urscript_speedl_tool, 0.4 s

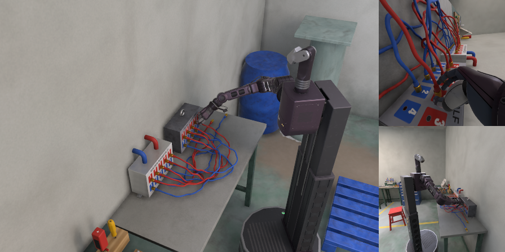R 27 1384 1801, -60 74 29, -42 1 -91, 24, tips 13 26 103, 25 63 107, 5 62 107, -8 36 47, -18 35 43. Base. Camera 1508, -2 62 78, 100 3 0

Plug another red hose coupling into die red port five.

speedl(in_tool([0.033, -0.086, -0.044, 0.29, 0.12, 0.60]), a=5)
rq_move(146)
set_thumb([0.000, 0.000, 0.000])
set_index([-0.011, -0.005, -0.002])
set_middle([0.000, -0.013, -0.001])
set_ring([0.000, 0.001, 0.010])
set_little([0.000, 0.002, 0.006])
set_base([-0.001, 0.000, 0.000])
